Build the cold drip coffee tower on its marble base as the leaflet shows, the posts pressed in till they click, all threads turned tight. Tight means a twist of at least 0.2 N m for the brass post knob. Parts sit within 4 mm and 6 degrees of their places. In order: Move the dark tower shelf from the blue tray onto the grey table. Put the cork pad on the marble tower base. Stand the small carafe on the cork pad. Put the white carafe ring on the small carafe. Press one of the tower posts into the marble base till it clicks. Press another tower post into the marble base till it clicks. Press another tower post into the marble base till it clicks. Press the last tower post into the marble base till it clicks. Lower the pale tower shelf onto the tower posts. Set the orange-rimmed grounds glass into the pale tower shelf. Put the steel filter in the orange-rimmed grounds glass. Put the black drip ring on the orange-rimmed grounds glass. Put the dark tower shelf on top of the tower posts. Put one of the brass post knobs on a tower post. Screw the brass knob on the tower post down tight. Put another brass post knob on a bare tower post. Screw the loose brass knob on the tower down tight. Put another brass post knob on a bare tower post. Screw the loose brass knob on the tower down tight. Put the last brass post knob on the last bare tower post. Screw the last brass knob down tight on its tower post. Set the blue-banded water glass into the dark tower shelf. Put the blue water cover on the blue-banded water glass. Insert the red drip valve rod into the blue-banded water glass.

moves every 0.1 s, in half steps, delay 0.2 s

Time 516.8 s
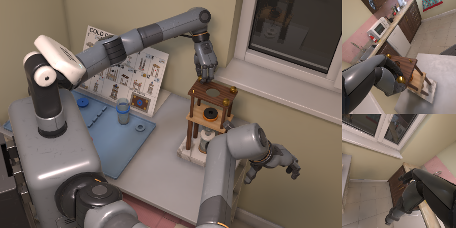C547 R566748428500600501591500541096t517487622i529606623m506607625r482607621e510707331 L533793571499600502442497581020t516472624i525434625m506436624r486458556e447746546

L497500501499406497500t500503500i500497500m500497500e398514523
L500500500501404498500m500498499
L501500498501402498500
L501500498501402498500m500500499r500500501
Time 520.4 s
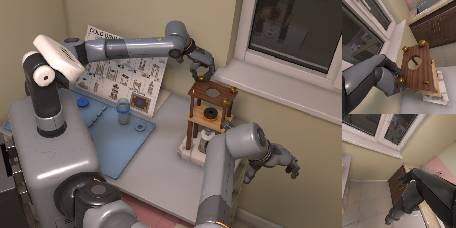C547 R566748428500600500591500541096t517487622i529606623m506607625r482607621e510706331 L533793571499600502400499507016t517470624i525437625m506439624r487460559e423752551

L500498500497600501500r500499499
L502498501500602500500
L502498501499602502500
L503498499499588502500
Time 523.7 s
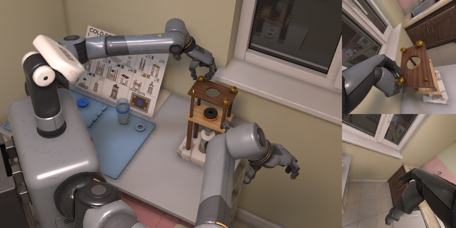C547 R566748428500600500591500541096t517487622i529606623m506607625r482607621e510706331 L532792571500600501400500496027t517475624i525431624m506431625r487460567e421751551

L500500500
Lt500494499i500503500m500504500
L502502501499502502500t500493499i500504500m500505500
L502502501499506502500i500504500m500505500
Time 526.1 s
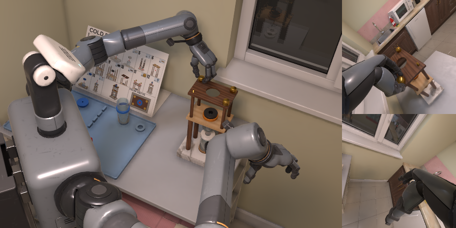C547 R566748428500600500591500541096t517487622i529606623m506607625r482607621e510706331 L533793572499600501411498546020t516472623i525434625m506437624r487459559e432750550

L497500497501406498500t501504500i500496500m500494500r500500502
L501502498501404498500i500496500r500500505
L503502499501402498500t500503500i500498500r500501506
L503502499501400498500r500500505
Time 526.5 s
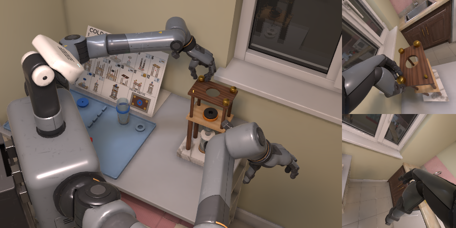C547 R566748428500600500591500541096t517487622i529606623m506607625r482607621e510706332 L532792571499600501401499486027t517475623i526430625m506432624r487460559e420751551

L502502501500400500500r500500503
L502500501500402500500r500499502
L501500498502408501500
L501502498504446502500r500500501
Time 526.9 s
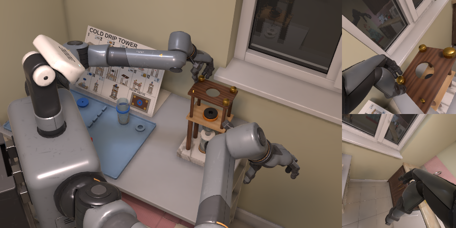C547 R566748428500600500591500541096t517487622i529606623m506607625r482607621e510706331 L532793571500600500436500423030t517477623i526429625m506430624r487460565e428757548

L500506500502482501500
L497506501
hold
hold
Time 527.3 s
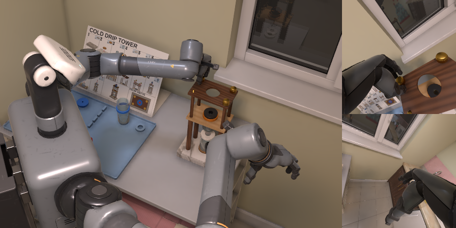C547 R566748428500600500591500541096t517487622i529606623m506607625r482607621e510706331 L533793571500600501465501406031t517477623i526429625m506430624r487460567e433760546

hold
L503500499501500503500t500498500i500503500m500503500
L504500500t500496500i500505500m500504500
L504500500499502502500m500504500
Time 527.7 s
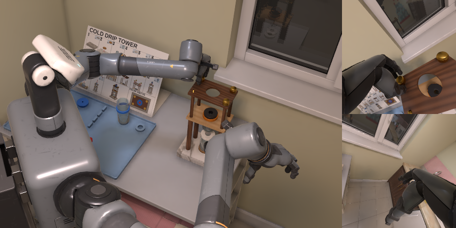C547 R566748428500600500591500541096t517487622i529606623m506607625r482607621e510706331 L532793571500600501465501406030t517476623i526429625m506430624r487460567e434760546

Lt500496500i500505500m500504500
L499500502500502500500t500496500i500505500m500504500
Li500505500m500504500
L498500499500504500500t500501500i500505500m500505500
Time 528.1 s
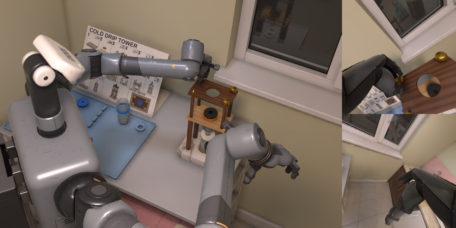C547 R566748428500600500591500541096t517487622i529606623m506607625r482607621e510706331 L533793571499600500464500407021t517473623i525435625m506435624r487460567e434759546

L498500499500512500500t500494499i500503499m500503499
L498500499500530500500t502479493i499510496m500509496r500500498
L498500499500546500500t504465485i499516493m500515492r500500497
L497498501500552500500t504462482i498519492m500517491
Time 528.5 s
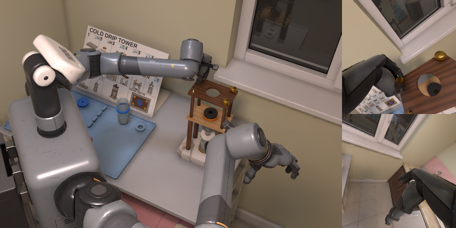C547 R566748428500600500591500541096t517487622i529606623m506607625r482607621e510706331 L533793571499600501453500412016t518471623i525438624m506438624r487460566e432759547

L498498499500554500500i498520492m500518491r500500497
L499498502498556499500r500500497e466478514
L499498502498556499500
L497498501500556500500r500500497
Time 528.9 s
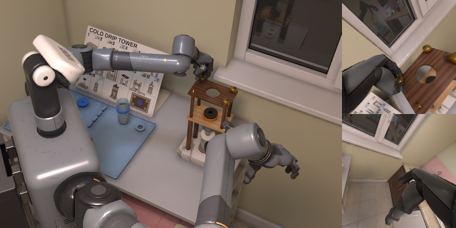C547 R566748428500600500591500541096t517487622i529606623m506607625r482607621e510707331 L533793571499600501426500433014t518469623i525438624m506438624r487460563e424756550

L497498501500552500500
L499498502498532499500
Lr500499498
L500498500
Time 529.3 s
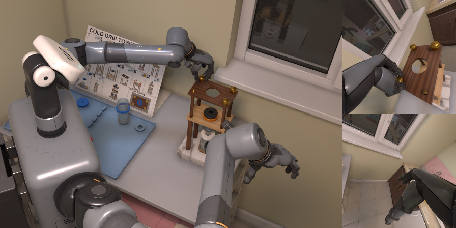C547 R566748428500600500591500541096t517487622i529606623m506607625r482607621e510707331 L533793571499600501406500465014t519469623i525438624m506438624r487460560e421752551

hold
Lt502464482r500499498
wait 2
L498496499
hold
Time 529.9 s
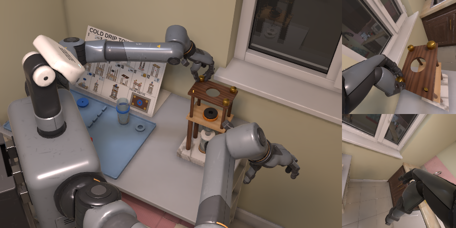C547 R566748428500600500591500541096t517487622i529606623m506607625r482607621e510707331 L533793571500600501406500467014t519469623i525438624m506439624r487458556e421752551

hold
hold
L500496500500512500500t501464483r500499500
L500496500499526502500
L500496500499534502500
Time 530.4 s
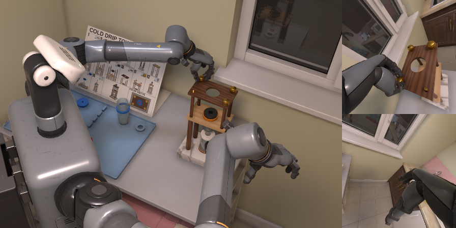C547 R566748428500600500591500541096t517487622i529606623m506607625r482607621e510707331 L533793571500600501405500468014t519469623i525438624m506438624r487458556e420752551

L500496500500536500500
L498496499500538500500
L499496497500538500500
L501496498500538500500
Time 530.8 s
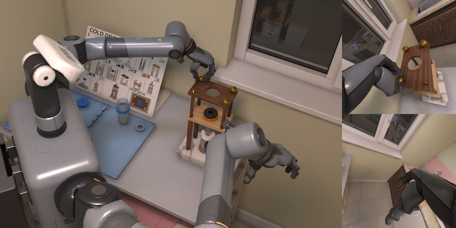C547 R566748428500600500591500541096t517487622i529606623m506607625r482607621e510707331 L533793571499600501400499492014t519469623i525438624m506439624r486457556e422751552

L501496498499536502500
L499496497499522502500
L499496497500508500500t498464483
hold
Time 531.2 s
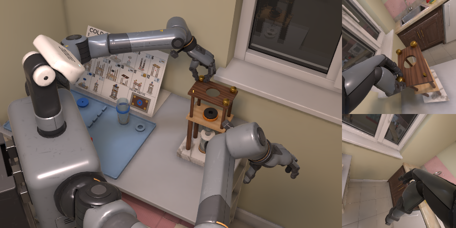C547 R566748429500600500591500541096t517487622i529606623m506607625r482607621e510707332 L533793571499600500402499518014t520469623i525438624m506439624r486457556e425750551

hold
hold
hold
L500496496
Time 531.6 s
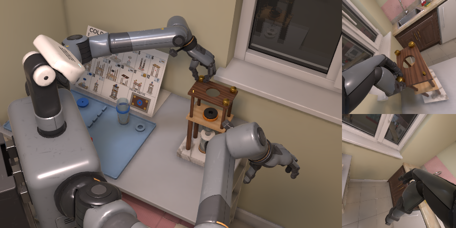C547 R566748429500600500591500541096t517487622i529606623m506607625r482607621e510707332 L533793571499600501402499518014t519469623i525438624m506439624r486457556e425750551

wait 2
Lt498481493i499510496m500509496
Lt501500500i500501500m500501500
Lt500501500i500499500m500499500
Lt500501500i500498500m500498500
L499496497t499501500i500498500m500498500
Lt500501499i500497500m500498499
Lt499505499i500495500m500494499r500501504
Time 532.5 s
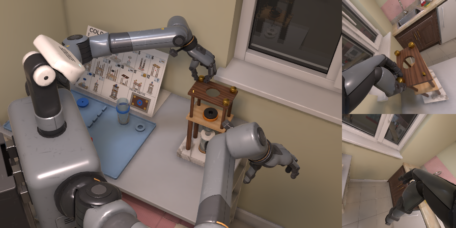C547 R566748428500600500591500541096t517487622i529606623m506607625r482607621e510707331 L533793570499600501402499519019t519472623i525436624m506436624r486457556e425750551

Lt498505500m500493500r500502506
Lt498503500i500497500m500496500r500503507
Lt498500501m500499501r500501506
L499496502i500499500
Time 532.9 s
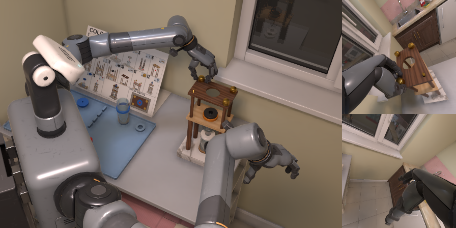C547 R566748428500600500591500541096t517487622i529606623m506607625r482607621e510707331 L533792570499600501402499519029t518477623i525432624m506430624r487459561e425750551

L498490499r500500503
L498476499
L498460499
L492450503502498501500
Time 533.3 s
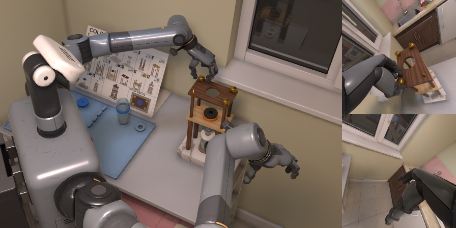C547 R566748428500600500591500541096t517487622i529606623m506607625r482607621e510707331 L532791570499600500402499519029t517476624i526431624m506430625r487460566e425749552

L479450509504494502500
L458458518502490501500e457466510
L435478527504486502500e438468509
L418496536504484502500e420468504
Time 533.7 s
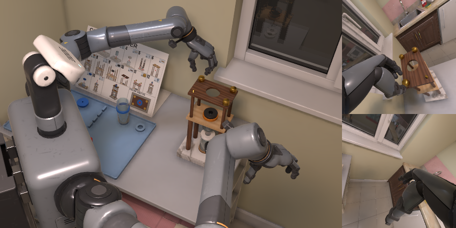C547 R566748428500600500591500541096t517487622i529606623m506607625r482607621e510707331 L530781572499600502401499516029t517476624i526430624m506430625r487460567e420743554

L408508540503482503500
L404514541503482503500
L401516542506482502500
L409514536506484502500
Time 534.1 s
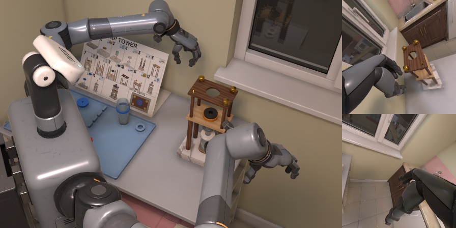C547 R566748428500600500591500541096t517487622i529606623m506607625r482607621e510707332 L511780580497600505400497503029t517476624i526430624m506430625r487460567e401735553

L426510528503486503500e452420480
L437512526501488503500e464438481
L437512526503488503500e457496483
L419516534505486504500e439548480
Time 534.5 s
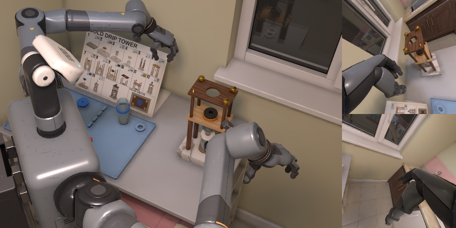C547 R566748428500600500591500541096t517487622i529606623m506607625r482607621e510706332 L493782587495600508400496492029t517476624i526430624m506430625r487460567e388719549

L402516544505482504500
L394514548506480502500
L396516544506480502500
L399516541505482504500
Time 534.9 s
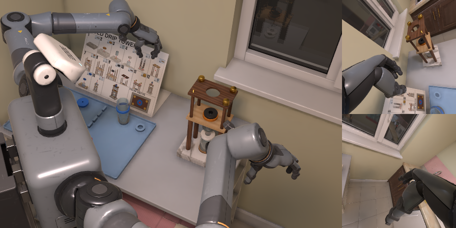C547 R566748428500600500591500541096t517487622i529606623m506607625r482607621e510706331 L473786596493599511402495479029t517476624i526430624m506430625r487460567e375730543

L404516541505482504500
L404516541507482505500
L401518542505480504500
L403520542505480504500
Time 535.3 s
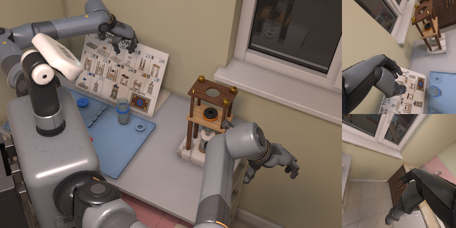C547 R566748428500600500591500541096t517487622i529606623m506607625r482607621e510706331 L451789605489599514406495465029t517476624i526430624m506430625r487460567e364737535

L405524541505482504500
L406530539506482502500e479532472
L411540537506482502500e482536471
L414550536505482504500e489532478
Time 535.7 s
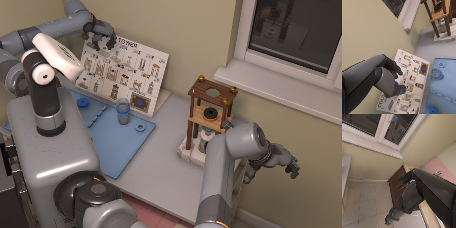C547 R566748428500600500591500541096t517487622i529606623m506607625r482607621e510706331 L432793613486598515412494454029t517476624i526430624m506430625r487460567e358743528

L417556535505482504500e492522482
L419560534506482502500e495520485
L418562536507482503500e498520488
L418562536507482503500
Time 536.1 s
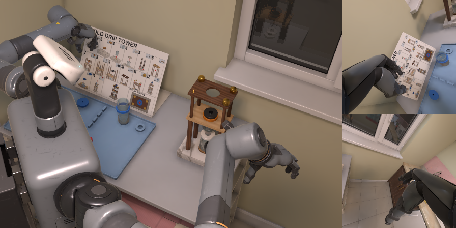C547 R566748428500600500591500541096t517487622i529606623m506607625r482607621e510706331 L413804621482597516419495442029t517476624i526430624m506430625r487460567e356748524

L419560534506480502500
L419560534506480502500
L418562536506482502500
L418562536506482502500
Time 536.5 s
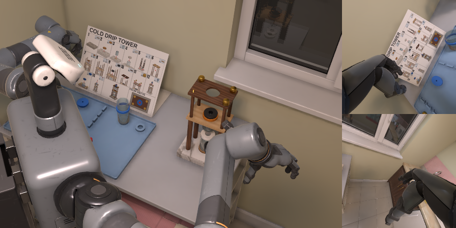C547 R566748428500600500591500541096t517487622i529606623m506607625r482607621e510706331 L395818629478596517428496430029t517476624i526430624m506430625r487460567e358754523

L418562536506482502500
L421560535507482503500
L426558533507482503500
L433552531506484502500
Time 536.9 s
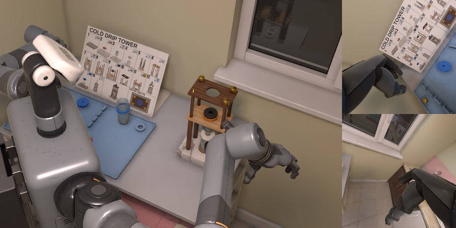C547 R566748428500600500591500541096t517487622i529606623m506607625r482607621e510706331 L374832638473595518440498420029t517476624i526430624m506430625r487460567e364760526

L446540526504488502500
L465526518504492502500
L480514511
L491504505502498501500
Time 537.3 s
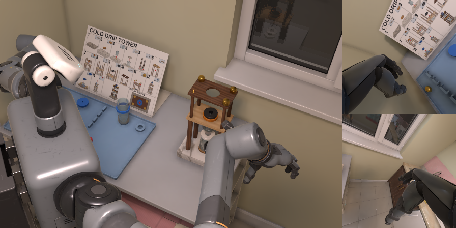C547 R566748428500600500591500541096t517487622i529606623m506607625r482607621e510706331 L361842643471594518448500415029t517476624i526430624m506430625r487460567e375763533

hold
hold
hold
hold
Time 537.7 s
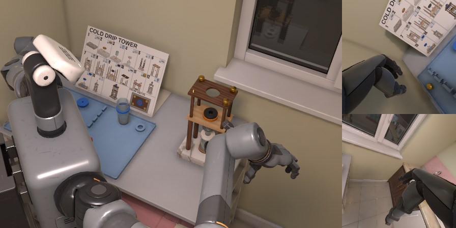C547 R566748428500600500591500541096t517487622i529606623m506607625r482607621e510706331 L360842643470594518448500414029t517476624i526430624m506430625r487460567e376764534

L501502503
hold
L502500501
hold
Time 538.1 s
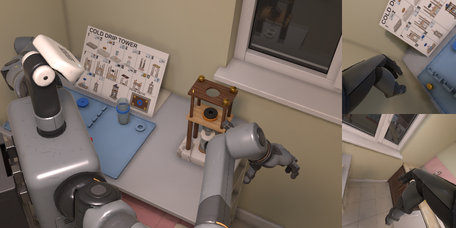C547 R566748428500600500591500541096t517487622i529606623m506607625r482607621e510706331 L360843644470594518448500414029t517476624i526430624m506430625r487460567e377764535

hold
hold
R500506500e500506500 L500506500e502506501
R500518500e500518500 L500518500e502518501
R500532500e500532500 L500532500e501530503
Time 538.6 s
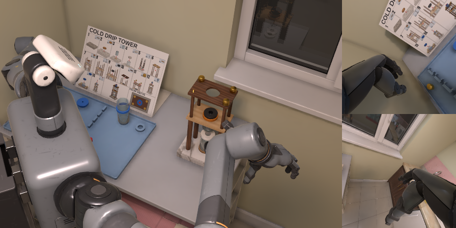C547 R566749428500600500591500541096t517487622i529606623m506607625r482607621e510707331 L360844644470594518448500414029t517476624i526430624m506430625r487460567e377764535

R500544500e500540500 L500544500e507540505
R500550500e500542500 L499550502e516542509
R500546500e500542500 L500548500e509542506
R500540500e500540500 L502540501e500540500
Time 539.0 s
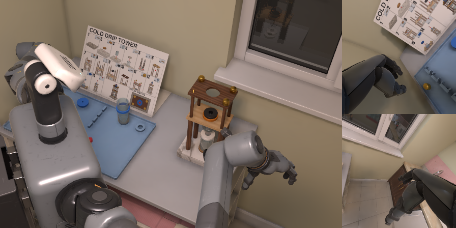C547 R566758428500600500591500541096t517487622i529606623m506607625r482607621e510715331 L360852644470594518449500414029t517476624i526430624m506430625r487460567e379772536

R500538500e500540500 L498536499e498540499
R499538497e500540500 L498538499e498540499
R501540498e500540500 L500540500e498540499
R500542500e500542500 L500542500e502542501
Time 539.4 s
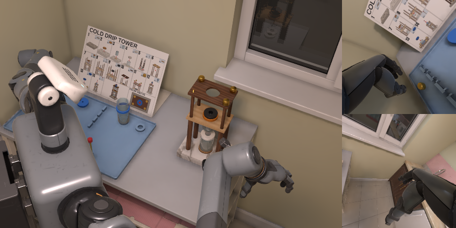C547 R566767428500600500591500541096t517487622i529606623m506607625r482607621e510724331 L360861644470594518449500414029t517476624i526430624m506430625r487460567e379781536

R500538500e500540500 L500540500e500540500
R500538500e500540500 L500538500e498540499
R500532500e500538500 L500530500e491538496
R500520500e499530502 L500520500e484530491
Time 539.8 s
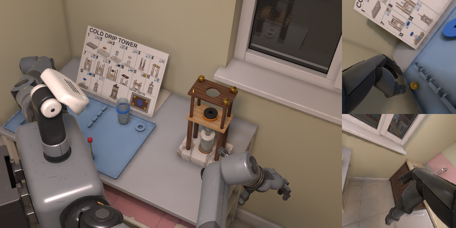C547 R566776428500600500591500541096t517487622i529606623m506607625r482607621e510733331 L360870644470594518449500414029t517476624i526430624m506430625r487460567e379790536

L500508500e489514495
Le498500499
hold
hold
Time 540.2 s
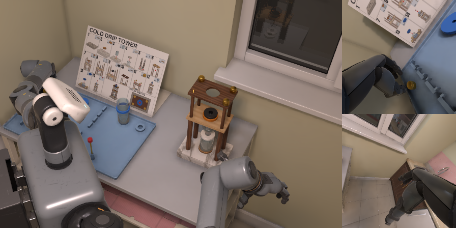C547 R566778428500600500591500541096t517487622i529606623m506607625r482607621e510736332 L360872644470594518449500414029t517476624i526430624m506430625r487460567e377793535

hold
L499502497
L498504495
L497504492
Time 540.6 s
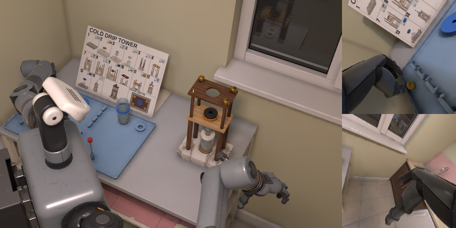C547 R566778428500600500591500541096t517487622i529606623m506607625r482607621e510736332 L360873644470594518449500414029t517476624i526430624m506430625r487460567e377794535

L497504490499500502500
L496504490
L496506490500498500500
L496506490
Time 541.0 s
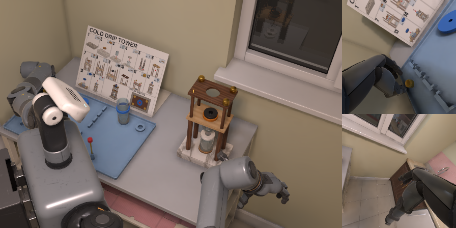C547 R566778428500600500591500541096t517487622i529606623m506607625r482607621e510736332 L360874642470594518449500414029t517476624i526430624m506430625r487460567e375794533

L498506488
L499508493
L499510497
L502510501
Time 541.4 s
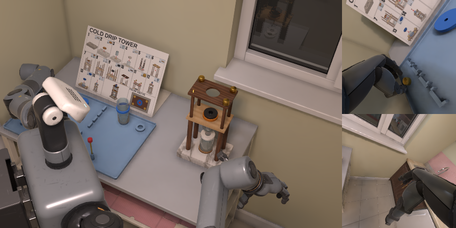C547 R566778428500600500591500541096t517487622i529606623m506607625r482607621e510736332 L359875640470594518449500414029t517476624i526430624m506430625r487460567e373795531

L502512501
L502512501
L500512500
L498510499
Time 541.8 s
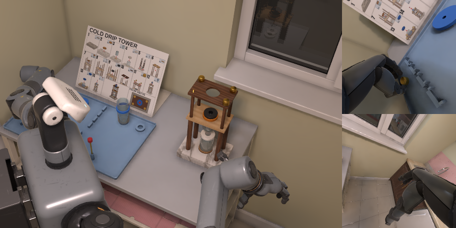C547 R566778428500600500591500541096t517487622i529606623m506607625r482607621e510736332 L359878640470594518449500414029t517476624i526430624m506430625r487460567e375796532

L500510500
L500512500
L502510501
L500504500
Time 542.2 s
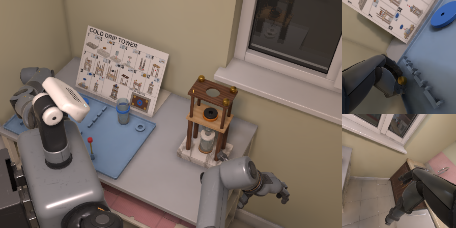C547 R566778428500600500591500541096t517487622i529606623m506607625r482607621e510736332 L359880640470594518449500414029t517476624i526430624m506430625r487460567e378797534

hold
hold
Lt500494500i500504501m500505500
L500500500i500504500
Li500505500m500505500
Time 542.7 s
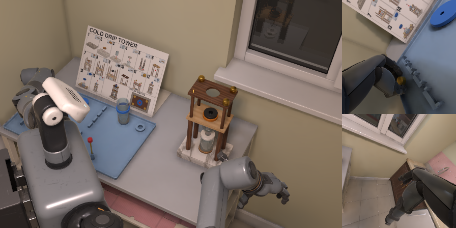C547 R566778428500600500591500541096t517487622i529606623m506607625r482607621e510736332 L359880640470594518449500414025t517474624i525432625m506433625r487460567e379797534

Lt500495500i499506500m500505500
Lt500500499m500505500
Lt500498499i500501499m500501499
L499502497t501493498i500502498m500502498r500500499
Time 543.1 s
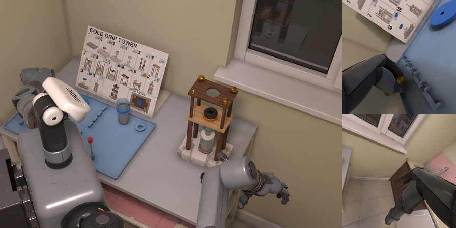C547 R566778428500600500591500541096t517487622i529606623m506607625r482607621e510736332 L359880640470594518449500414018t517471624i525436625m506437625r487460567e379797534

L499502493t501489498r500500497
L500500489i500503499m500503499
L498498484t501492498r500500497
L499498482t500495499r500500497
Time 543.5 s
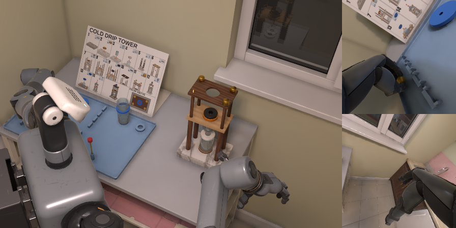C547 R566778428500600500591500541096t517487622i529606623m506607625r482607621e510736332 L359880638470594518449500414017t517469623i525435624m506436624r487460564e376797532

L499498480t500496499m500503499r500500497
L500500478i500503500r500500497
L500500478r500499498
L499498480
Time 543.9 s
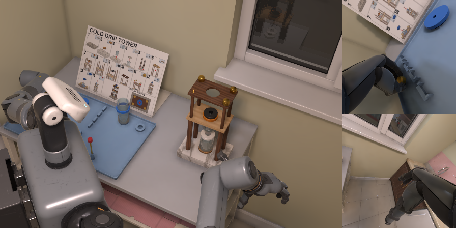C547 R566778428500600500591500541096t517487622i529606623m506607625r482607621e510736332 L359881635470594518449500414018t517470624i525435624m506436625r487460561e369797526

L500498483
L501498487
hold
L501500498
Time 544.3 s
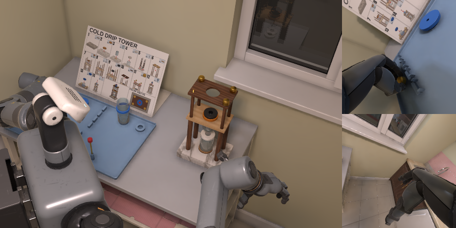C547 R566778428500600500591500541096t517487622i529606623m506607625r482607621e510736332 L359880631470594518449500414018t517470624i525435625m506436625r487459560e365797522

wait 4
Lt501496499i500502499m500502499
Lt500499500i500501500m500501500
Lt500501500i500499500m500499500
Lt500501500i500498500m500498500
